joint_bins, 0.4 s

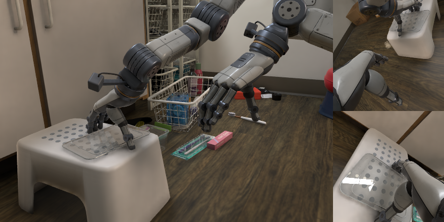R joints 46 -11 -48 36 -11 -82 102, 536 -55 181, 3 0 -100, 54 -84 2, 96, tips 13 -29 113, 21 121 115, 3 124 114, -13 122 112, -28 118 91. L joints -9 29 -39 138 -11 -86 47, 300 98 259, 0 0 -100, -100 0 0, 96, tips 15 12 123, 21 -106 124, 4 -106 125, -13 -107 122, -28 -104 102. Torso joints 20. Camera 566 594 463, -25 -92 -32, -96 27 -3

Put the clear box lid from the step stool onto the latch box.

130 133 118 136 138 122 129 255 127 133 130 128 127 129 128 127 128 128 124 130 128 124 131 128 128 128 128 128 128 128 255 128 128 128 128 128 128 128 128 128 128 128 128 128 128 128 128
